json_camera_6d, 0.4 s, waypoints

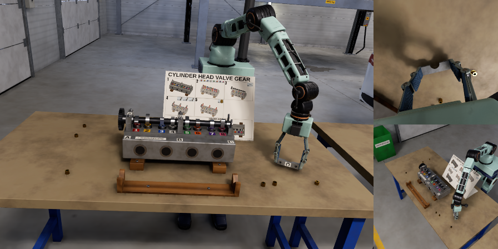R 396 140 1150, -7 91 40, 89 23 -39, 79. Base. Camera 1387, 7 -92 -39
{"arm": {"position": [0.396, 0.140, 1.150], "rotation": [0.446, -0.333, 0.831, 0.893, 0.234, -0.385], "gripper": 0.079}, "base": [0.000, 0.000, 0.000]}

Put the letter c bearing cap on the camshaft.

{"arm": {"position": [0.399, 0.137, 1.153], "rotation": [0.514, -0.043, 0.857, 0.829, 0.279, -0.484], "gripper": 0.055}, "base": [0.000, 0.000, 0.000]}
